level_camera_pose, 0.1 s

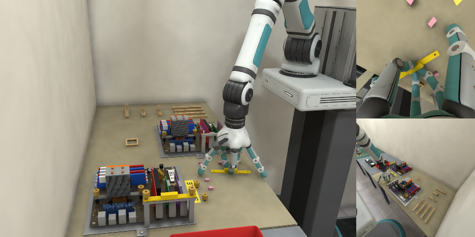R 174 517 856, 0 100 0, 6 0 100, 9, tips 0 -13 146, 95 -31 142, 7 10 146, -7 10 145, -98 -32 142. Base. Camera 1332, 0 38 93, 100 -1 0
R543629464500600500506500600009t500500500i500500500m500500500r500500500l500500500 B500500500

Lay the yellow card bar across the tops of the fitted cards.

R543627464500600500506500600000t500512493i494502503m495491494r505492495l500500499
